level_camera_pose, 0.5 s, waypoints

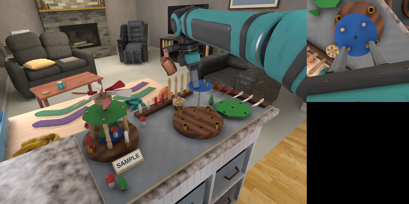R 149 268 646, 19 98 0, 1 0 -100, 49. Camera 1350, -3 48 88, 100 5 0
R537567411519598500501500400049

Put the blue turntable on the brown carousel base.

R537585412519598500501500400040
